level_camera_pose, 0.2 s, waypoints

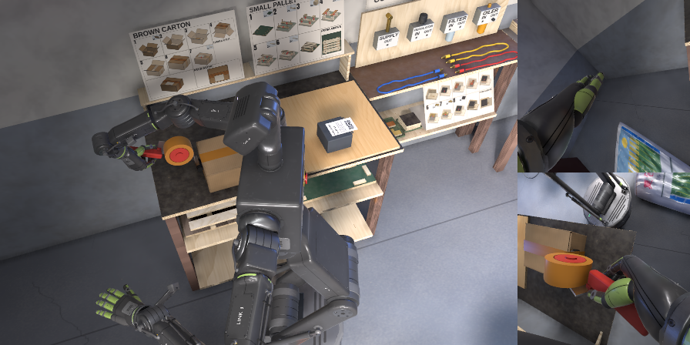R -478 1285 1171, 39 44 81, 27 79 -56, 9, tips 31 27 125, 21 59 125, 5 44 112, -12 29 86, -18 22 77. L -438 1280 537, -18 98 11, 84 21 -51, 29, tips 56 -104 74, 27 -143 97, 4 -153 102, -18 -145 97, -40 -124 85. Base. Camera 1481, -4 77 63, 100 6 0
R381821543539544581527579444009t500500500i500500500m500500500r500500500l500500500 L390820384482598511584521449029t500500500i500500500m500500500r500500500l500500500 B500500500

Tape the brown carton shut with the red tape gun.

R381825543540543581528578445000t483527492i499483494m500493495r500496493l505500496 L390820384482598511584522449029t499500500i500501500m500500501
